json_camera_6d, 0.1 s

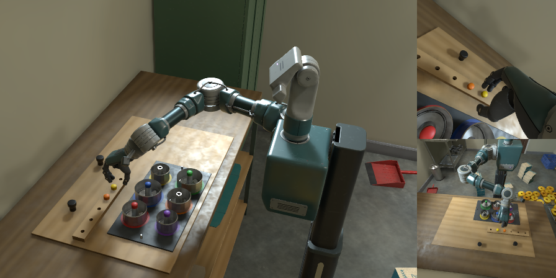R -309 139 1567, -4 81 59, -94 -23 25, 37, tips 15 21 124, 24 73 126, 6 73 125, -10 40 66, -21 40 59. Base. Camera 1135, 4 -82 -58
{"arm": {"position": [-0.309, 0.139, 1.567], "rotation": [-0.339, 0.539, -0.771, -0.940, -0.230, 0.252], "gripper": 0.037, "thumb": [0.015, 0.021, 0.124], "index": [0.024, 0.073, 0.126], "middle": [0.006, 0.073, 0.125], "ring": [-0.010, 0.040, 0.066], "little": [-0.021, 0.040, 0.059]}, "base": [0.000, 0.000, 0.000]}

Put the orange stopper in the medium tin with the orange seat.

{"arm": {"position": [-0.344, 0.158, 1.573], "rotation": [-0.367, 0.530, -0.764, -0.929, -0.242, 0.278], "gripper": 0.037, "thumb": [0.015, 0.021, 0.124], "index": [0.024, 0.072, 0.125], "middle": [0.006, 0.073, 0.125], "ring": [-0.010, 0.040, 0.066], "little": [-0.021, 0.040, 0.059]}, "base": [0.000, 0.000, 0.000]}
